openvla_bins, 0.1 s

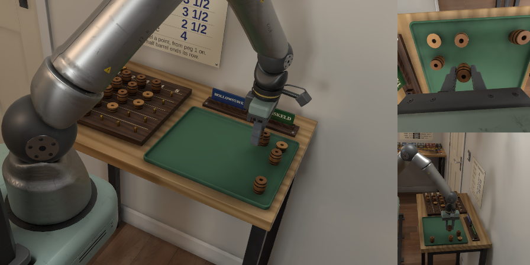R 147 10 1025, -9 80 59, -40 52 -76, 28. Base. Camera 1526, 9 -80 -59

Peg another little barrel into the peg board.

115 119 125 128 128 128 0 128 128 128
